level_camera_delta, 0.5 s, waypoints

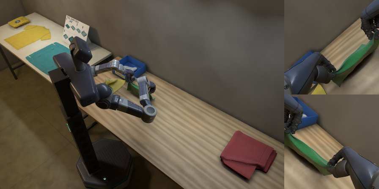R -34 1384 1464, -9 100 2, 56 3 83, 2, tips 15 38 125, 21 53 126, 4 57 124, -13 49 121, -28 51 109. L -178 1384 1603, 3 100 -9, -81 -3 -59, 0, tips 15 -37 125, 22 -51 126, 3 -53 126, -13 -47 122, -27 -49 110. Base. Camera 2305, -4 69 72, 100 6 0

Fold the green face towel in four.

R495470470497500503498t504532484i498479491m500496498r500500500l500500500 L495475470496500504499t504468485i497519491m501509495r500501500l500500500 B500500500
